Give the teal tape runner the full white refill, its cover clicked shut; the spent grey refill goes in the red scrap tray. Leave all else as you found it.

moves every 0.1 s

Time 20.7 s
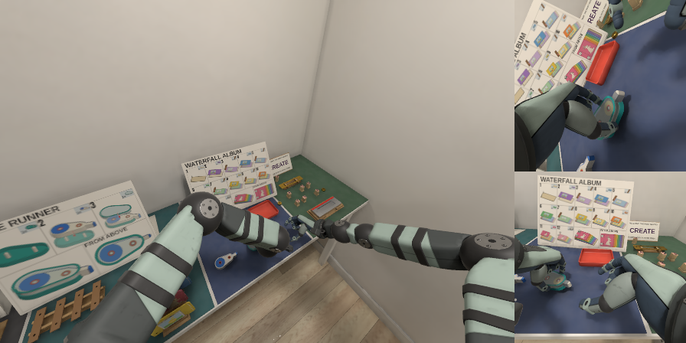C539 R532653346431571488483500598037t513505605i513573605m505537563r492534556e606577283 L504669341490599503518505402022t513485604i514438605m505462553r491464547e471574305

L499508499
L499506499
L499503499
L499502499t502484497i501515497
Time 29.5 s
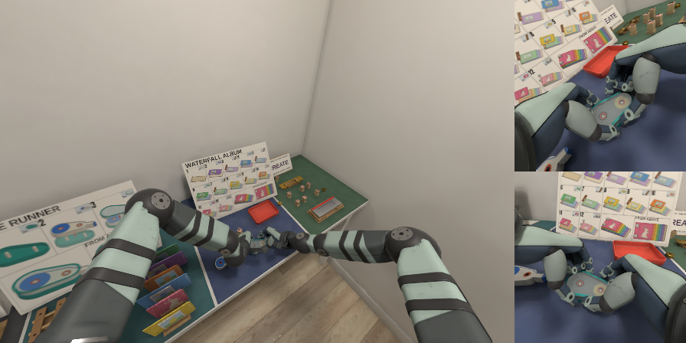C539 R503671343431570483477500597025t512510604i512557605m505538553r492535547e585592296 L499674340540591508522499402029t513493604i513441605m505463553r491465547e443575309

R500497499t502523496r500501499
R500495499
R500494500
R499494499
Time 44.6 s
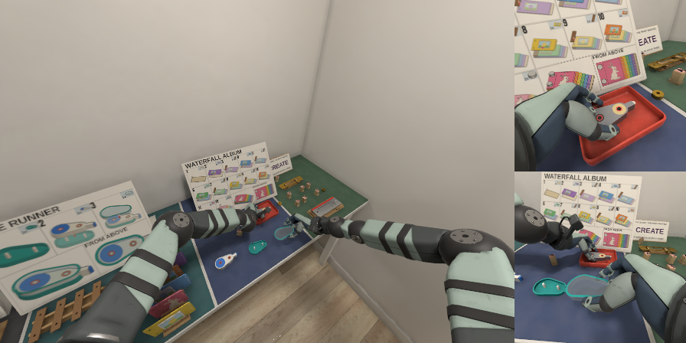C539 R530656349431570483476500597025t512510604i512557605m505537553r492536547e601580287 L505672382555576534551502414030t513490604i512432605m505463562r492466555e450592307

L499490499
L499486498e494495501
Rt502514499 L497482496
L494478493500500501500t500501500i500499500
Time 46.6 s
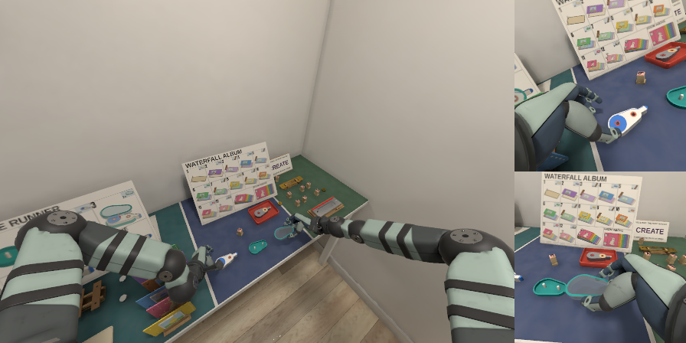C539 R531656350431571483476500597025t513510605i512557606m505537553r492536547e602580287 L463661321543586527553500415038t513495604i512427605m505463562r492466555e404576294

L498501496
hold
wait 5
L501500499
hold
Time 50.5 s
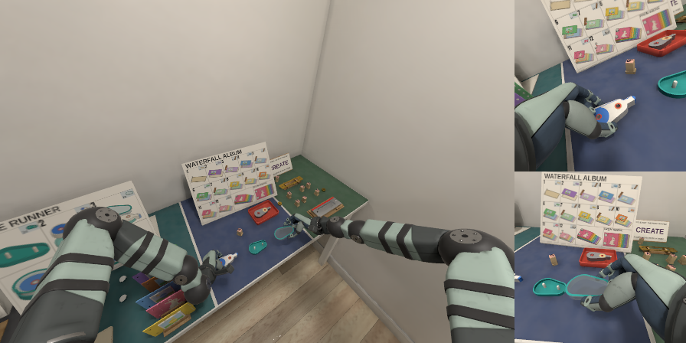C539 R531656350431570483476500597025t513510605i512557606m505537553r492536547e601580287 L469673324543587526552500415021t513485605i513439606m505463562r492466555e414581300

Li501511497
Lt501487498i502512497m500500497
Li501512498m500500497r500500498
Lr500500498
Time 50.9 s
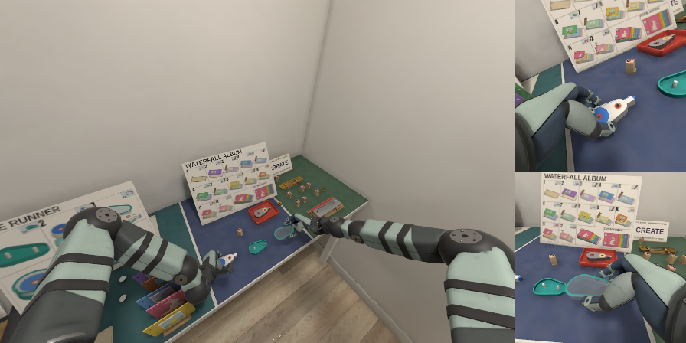C539 R531656350431570483476500597025t513510605i512557606m505537553r492536547e601580287 L469673324543587526552500415020t513484604i513440605m506463558r492466552e414581300

Li501513497m500500497r500500498
Lt501487497r500500498
Lm500500498r500500498
L500498499m500500498r500499498
Rt500514498 L500496499
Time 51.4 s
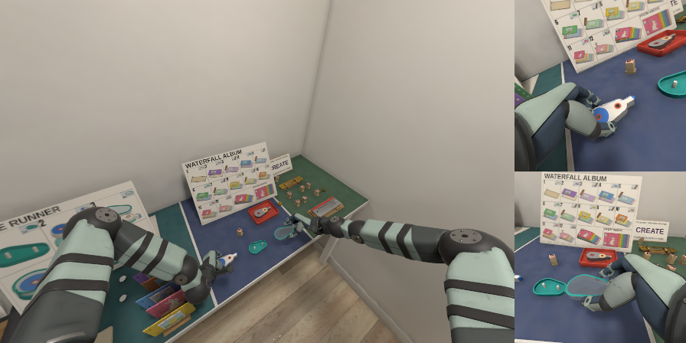C539 R531656350431570483476500597025t513510605i512557606m505537553r492536547e601580287 L469673324543587526552500415020t513484604i513440605m506463555r492466549e414581300

L500493499
L500488499m500499498r500499499
L501483499
L503479500
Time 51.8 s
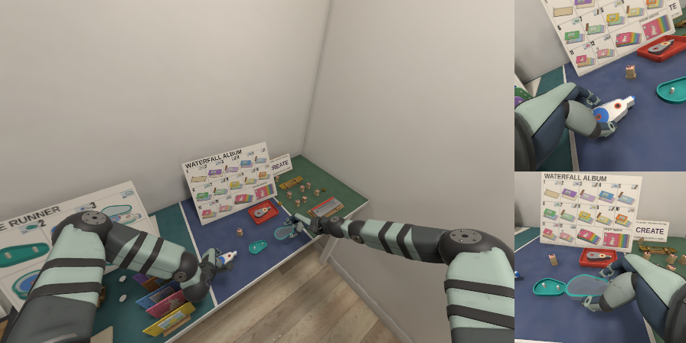C539 R530656350431570483476500597025t513510605i512557606m505537553r492536547e601580287 L469669324543587526552500415020t513484604i513440605m506462553r492465548e410582298

L508474504500501500500
L513472509
L522473515500502500500
L529478521500503500500
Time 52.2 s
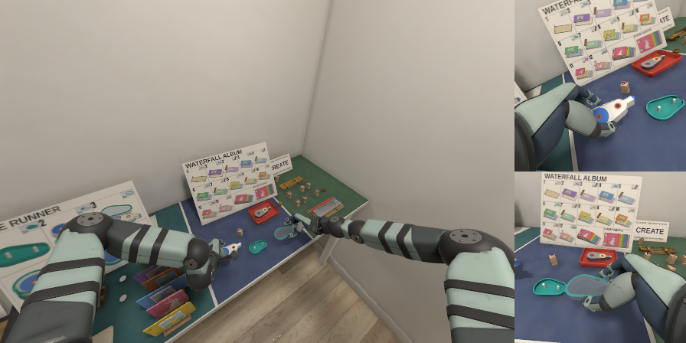C539 R531656350431571483477500597025t513510605i512557606m505537553r492536547e602580287 L475657328544586525550500414020t513484604i513440605m506462552r492464547e413583300

L532490523500503501500
L532502523500503501500
L528510519500503500500
L520514514500503500500
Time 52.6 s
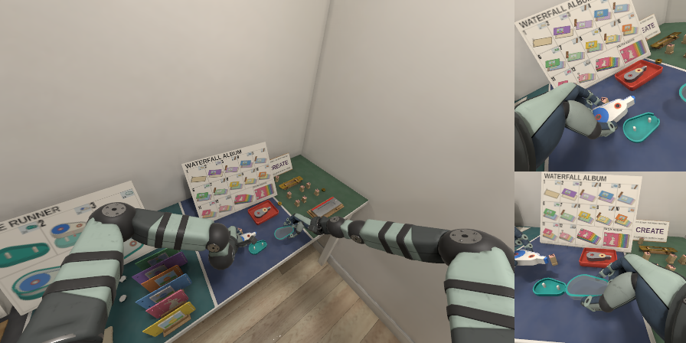C539 R530657350431570483476500597025t513510605i512557606m505537553r492536547e601580287 L487656338544587523547500412020t513484604i513440605m506462552r492464547e423582304

L511512508
L505506503
L502502500
hold
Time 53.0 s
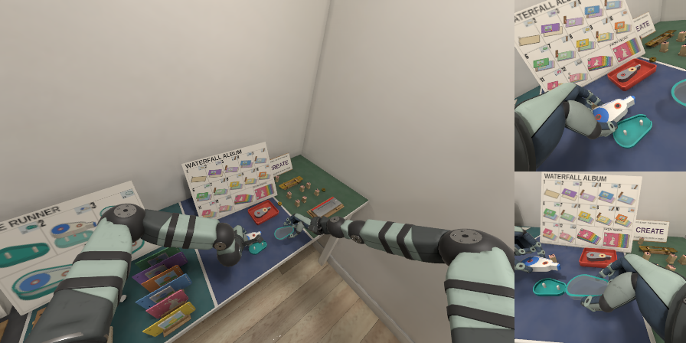C539 R530656350431570483476500597025t513510605i512557606m505537553r492536547e601580287 L493660341545587522545500411020t513484604i513440605m506462552r492464547e426584305

hold
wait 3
L499499498
hold
hold
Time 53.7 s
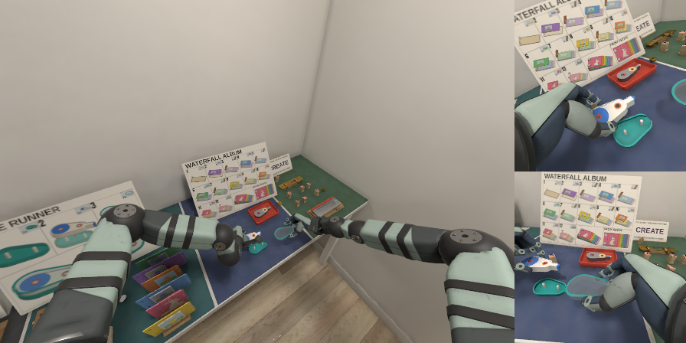C539 R530656350431570483477500597025t513510605i512557606m505537553r492536547e601580287 L492660341545587522545500411020t513484604i513440605m506462552r492464547e426584305

hold
L503500498
L509503497501501500500
L517507496
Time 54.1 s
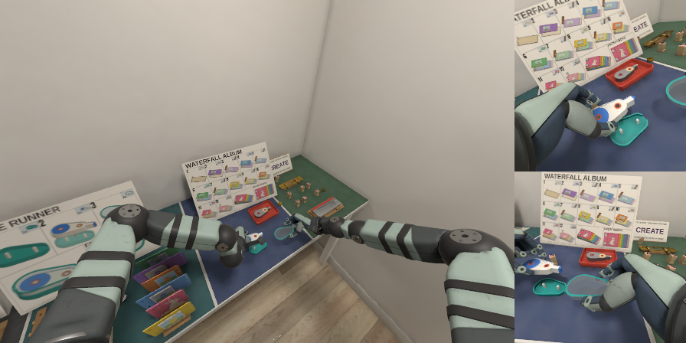C539 R530656350431571483476500597025t513510605i512557606m505537553r492536547e601580287 L495662340545587522544500410020t513484604i513440605m506462552r492464547e428585305

L521510495500501500500
L517512496500501499500
L510511497
L503508498
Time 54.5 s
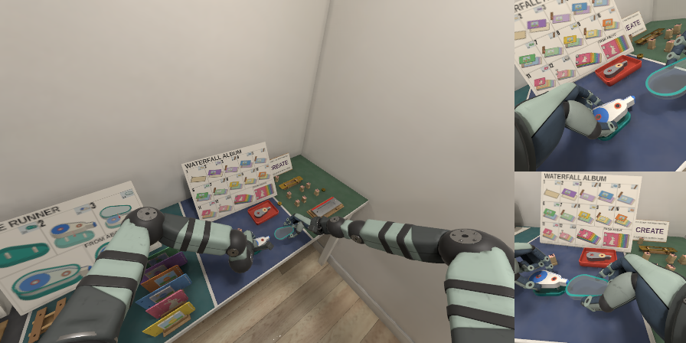C539 R530656350431570483476500597025t513510605i512557606m505537553r492536547e601580287 L501667339546586522543500410020t513484604i513440605m506462552r492464547e434588306

L500505498e501505499
L499502498e498504499
hold
hold
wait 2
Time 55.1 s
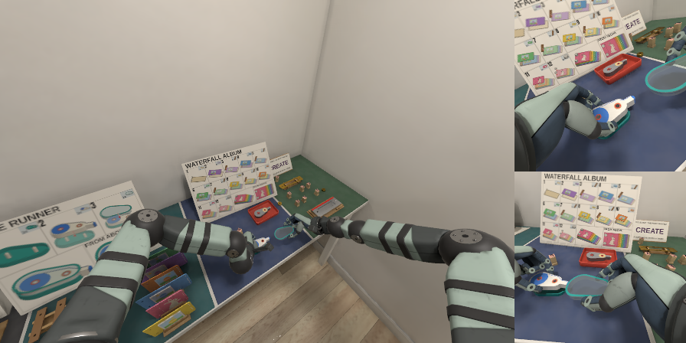C539 R530656350431570483477500597025t513510605i512557606m505537553r492536547e601580287 L502668339546586522543500410020t513484604i513440605m506462552r492464547e434590306

L499500499
L499502500501501500500
L499503501
L499504500
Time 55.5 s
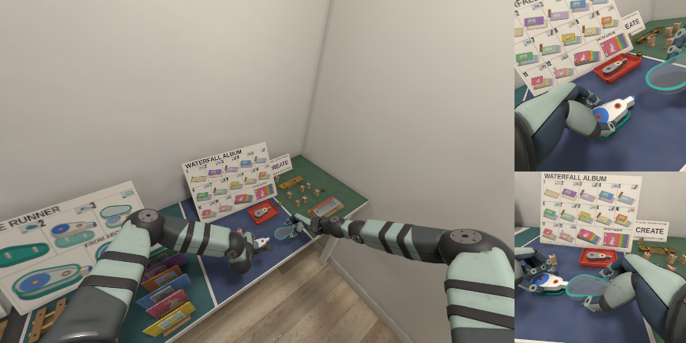C539 R530656350431570483476500597025t513510605i512557606m505537553r492536547e601580287 L501669340546586522543501410020t513484604i513440605m506462552r492464547e434590306

L500504499
L500504499
L499504499
L499504499
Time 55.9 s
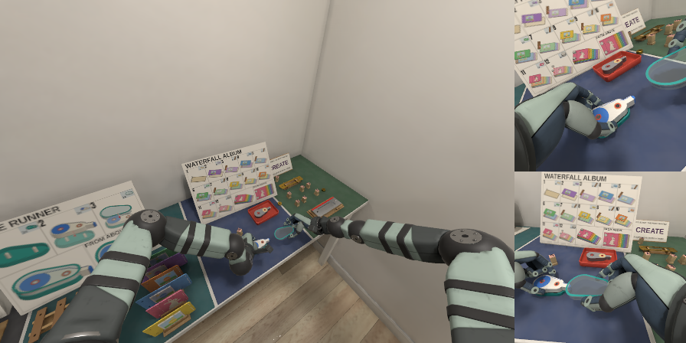C539 R530656350431570483476500597025t513510605i512557606m505537553r492536547e601580287 L501671340546586522543501410020t513484604i513440605m506462552r492464547e435590306

L499503499
hold
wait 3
Lt500491498i501509498
Lt500497500i500503500
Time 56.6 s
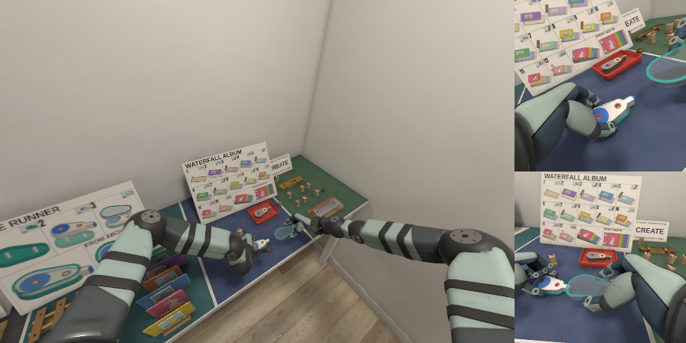C539 R530656350431570483476500597025t513510605i512557606m505537553r492536547e601580287 L501672340546586522543500410020t513484604i513440605m506462552r492464547e435591306

Lt500501500i500499500
hold
Lt500501500i500499500
L500498499i500499500
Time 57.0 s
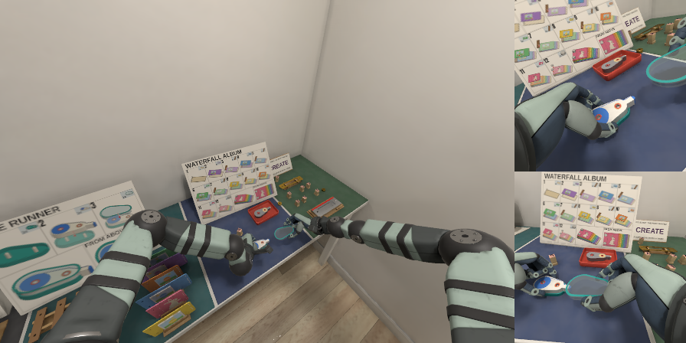C539 R530656350431570483476500597025t513510605i512557606m505537553r492536547e601580287 L501672340546586522543500410023t513486604i512438605m506462552r492464547e435591306

L499495499t500503500i500497500
L498491498t500506500i500493500m500501503r500501503
R498499499 L495488496501500499500m500501505r500501504
R495500498500499500500 L491486495501500498500t499497500i500503500m500501510r500502508
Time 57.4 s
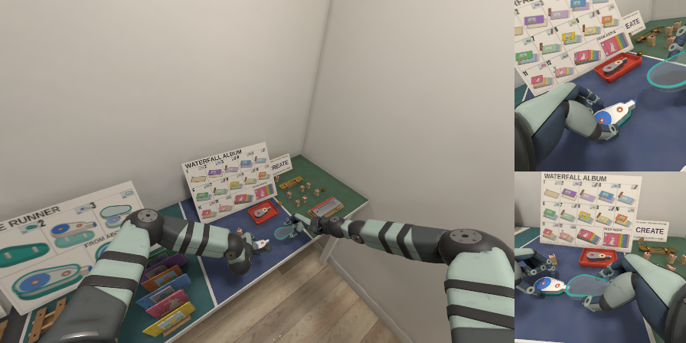C539 R530656350431570483477500597025t513510605i512557606m505537553r492536547e601580287 L500669339546586523543501410030t513490604i512432605m506463555r492465550e433589306

R488501497500498501500 L484487493501499497500t499491500i500509500r500501506
R481502496500497502500 L479489490502499496500t500487500i500512500
R475504494500495502500e490511507 L479492490502499496500t500488500i500512500
R471504493500494502500e486511509 L481493491501499496500t500490500i500506500
